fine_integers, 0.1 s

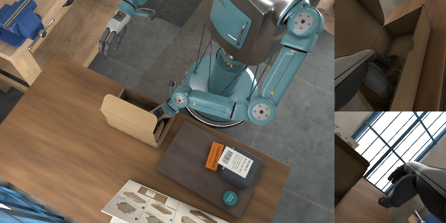R 579 -146 271, 57 23 -79, 73 30 61, 54, tips 15 12 124, 21 82 125, 4 82 125. L 560 104 19, 0 0 -100, -99 16 0, 79, tips 15 0 124, 21 -94 125, 4 -94 125. Base. Camera 820 482 1252, -25 -29 -92, -81 59 3
57903,-14594,27129,14899,22164,7607,5415,1520,1245,12436,2066,8162,12517,430,8157,12504,55959,10436,1942,-20338,23899,-41,7947,1477,45,12439,2147,-9393,12545,397,-9412,12514,0,0,0

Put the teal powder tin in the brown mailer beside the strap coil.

57904,-14595,27129,14900,22165,7606,5456,1534,1192,12430,2069,8175,12516,425,8156,12496,55959,10436,2792,-20340,23901,-41,7913,1487,33,12442,2142,-9416,12541,404,-9348,12510,5,-19,1
